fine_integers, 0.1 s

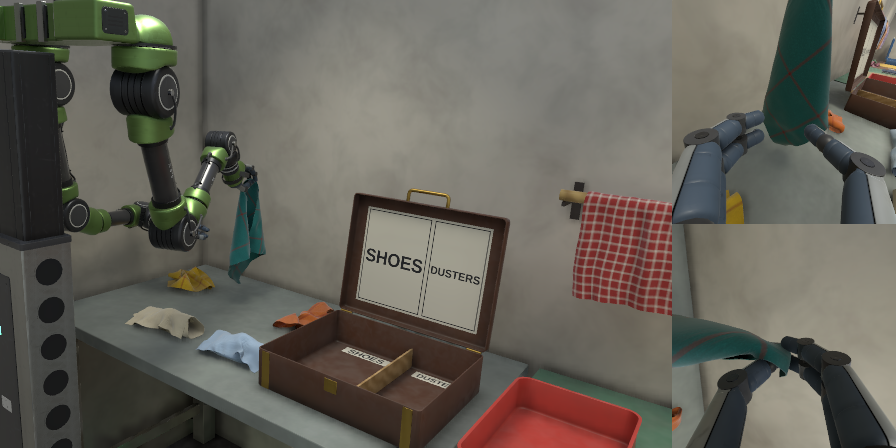R 630 -37 1212, 92 25 -31, 30 8 95, 0, tips 0 -3 146, 12 5 147, -12 6 147. L 547 106 1012, 63 -75 -22, -77 -64 0, 44, tips 0 31 145, 12 -30 147, -12 -29 147. Base. Camera -783 -1378 1532, 80 56 -23, 58 -81 5
63046,-3670,121163,12782,16589,12014,0,0,-276,14580,1151,538,14746,-1152,566,14706,54710,10566,101249,19169,-8946,15290,4354,0,3113,14541,1151,-2987,14682,-1152,-2915,14703,0,0,0

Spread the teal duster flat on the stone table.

63047,-3665,121168,12778,16590,12011,0,0,1195,13810,1151,-629,14217,-1152,-541,14214,54713,10566,101243,19170,-8945,15289,4372,0,3106,14546,1152,-2990,14665,-1151,-2915,14642,-6,-1,0
